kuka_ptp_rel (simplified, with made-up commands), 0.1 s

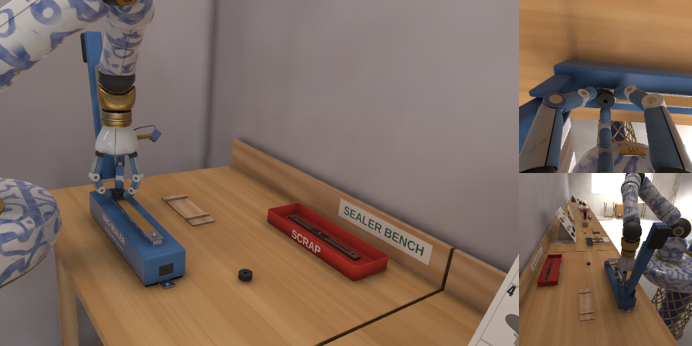R joints 39 50 73 132 -65 53 -167, 372 115 90, 0 0 -100, -42 -91 0, 30, tips 0 -24 146, 20 11 147, -20 11 146. Torso joints 575. Base. Camera 57 -813 490, 57 75 -33, 81 -57 9

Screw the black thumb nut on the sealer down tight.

PTP_REL {A1 -0.10, A2 -0.07, A3 -0.15, A4 -0.04, A5 0.05, A6 -0.11, A7 0.58}
GRIP(23.2)
SET_thumb({thumb_x 0.0, thumb_y 1.7, thumb_z 0.0})
SET_index({index_x -1.2, index_y -0.6, index_z 0.7})
SET_middle({middle_x 1.1, middle_y -0.6, middle_z 0.0})
